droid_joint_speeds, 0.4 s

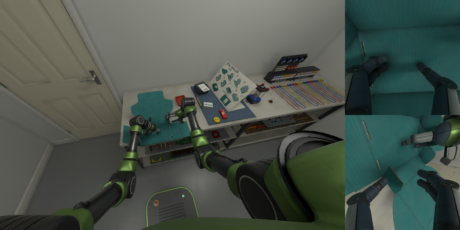R joints 0 22 81 8 -97 -82, 633 -108 97, 16 73 -66, 1 67 74, 62, tips 0 -40 145, 12 40 147, -12 39 147. L joints -12 17 80 38 -86 91, 584 47 21, 17 0 -99, -15 -99 -2, 61, tips 0 39 146, 12 -38 146, -12 -38 146. Torso joints 644. Base. Head -12 52. Camera 102 -16 844, 60 -13 -79, -21 -98 0

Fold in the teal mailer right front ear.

[0.33, -0.59, 0.73, 0.04, -0.19, -0.30, 0.51, 0.000, 0.000, 0.000, 0.000, 0.000, 0.000, 0.000, 0.000, 0.000, 0.00, 0.00, 0.00, 0.00, 0.00, 0.00, 0.43, 0.000, 0.000, 0.000, 0.000, 0.000, 0.000, 0.000, -0.004, -0.001, 0.000, 0.000, 0.000, 0.000, 0.00, 0.00]
